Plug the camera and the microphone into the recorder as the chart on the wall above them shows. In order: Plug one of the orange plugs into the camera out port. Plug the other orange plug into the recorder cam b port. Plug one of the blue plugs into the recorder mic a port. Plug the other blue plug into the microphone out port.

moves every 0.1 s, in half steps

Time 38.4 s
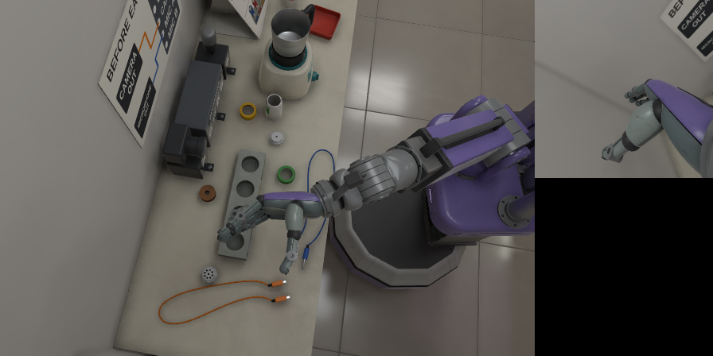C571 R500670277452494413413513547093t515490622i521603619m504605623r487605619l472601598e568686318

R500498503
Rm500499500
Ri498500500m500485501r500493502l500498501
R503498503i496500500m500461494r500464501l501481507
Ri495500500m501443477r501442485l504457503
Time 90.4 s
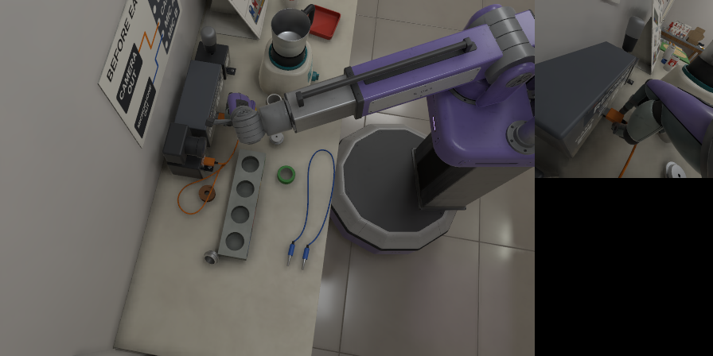C571 R479777390470595504507498600002t517530622i516561622m507533570r492529564l483532556e519727367

R500500503
R497498503
R497498503
R497498503
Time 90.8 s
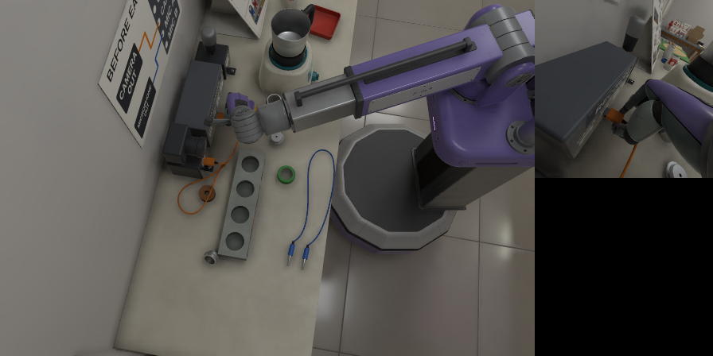C571 R478778390470595504508498600002t517530622i516561622m507533570r492529564l483532556e519727367

R494498503
R494498503
R496500501t500512497i502487497
R496500501t501514496i502485496
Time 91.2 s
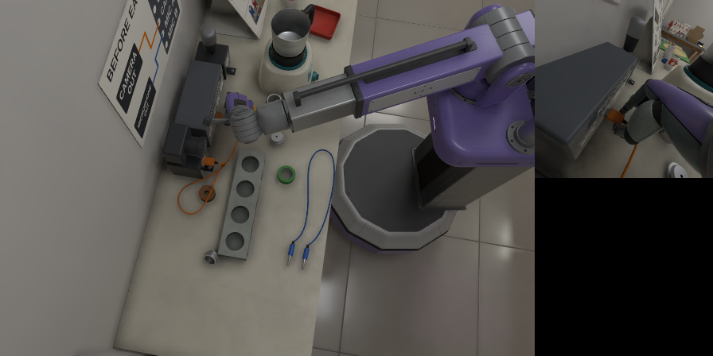C571 R477777390470595504508498600002t516530622i516561622m507533570r492529564l483532556e518727367

Rt502516495i503482495
Rt502519493i503481494
Rt503521492i503480493
Rt503523491i504478492
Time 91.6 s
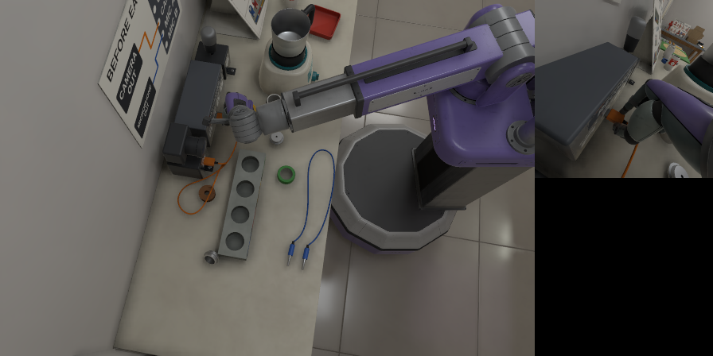C571 R477777390470595504508498600001t515530622i516561622m507533570r492529564l483532556e517727367

R499500501497500500500t504526489i505474490
R494498503493504499500t505530486i506469487
R490498504490508496500t505531485i506468486
R487498501492508497500
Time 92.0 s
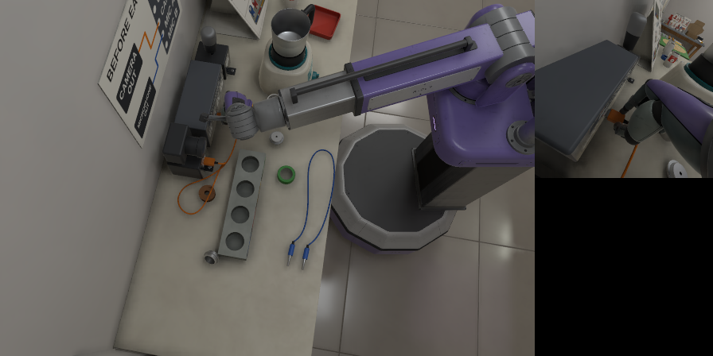C571 R477777391472596501512503599000t514532622i516561622m507533570r492529564l483532556e516726368

R486500500496506499500
R484500501499506501500
R483500500
R482502499
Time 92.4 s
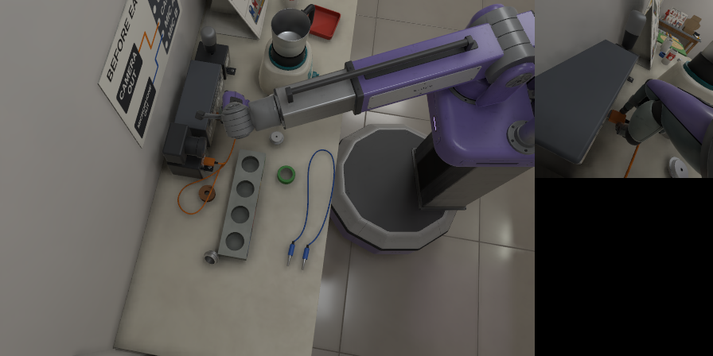C571 R475777391472596501516504599000t511533621i516562622m507533570r492529564l483532556e513726368

R480502500500500500500t511528487
hold
Rt507529486
hold
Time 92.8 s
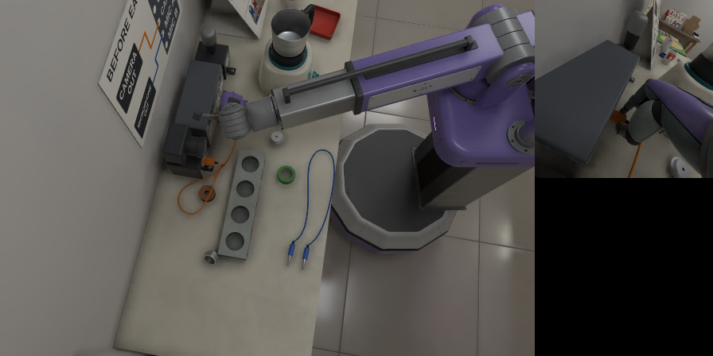C571 R474777390472596501516503599000t510533621i516562622m507533570r492529564l483532556e511726368

hold
R496500501
R501498501t507523491i505474491
R504498501t502508498i501491498r500500499
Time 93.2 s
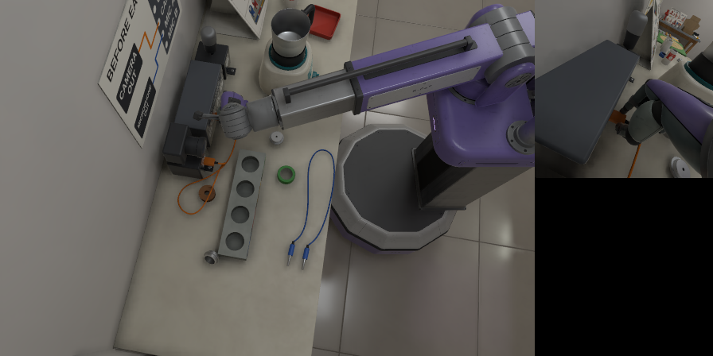C571 R475777391472596501516503599000t511532621i516562622m507533570r492529564l483532556e512726368

R504498501499500499500t499500500i500501500r500500499l501500500
Rt499500499r499500500l499500500
Rt499500499i500501500r499500500l499500500
Rt499500499r501500500l500500501
Rt500498500i500502501m500500501r501500501
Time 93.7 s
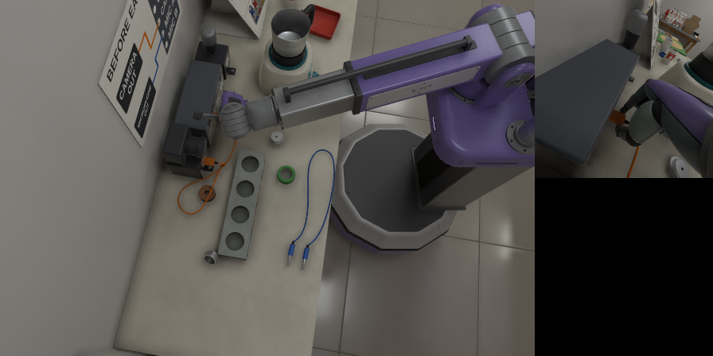C571 R475777390473596501516504599004t510530621i516564622m507533570r492529564l482531556e512725368

Rt501495500i499505501m500500503r500500503l501499504
Rt503496500m500501510r499501507l500500508
R503494500t504498500m500501507r499501505l500500505
R510480499t503500501m500500507r499502506l500501508
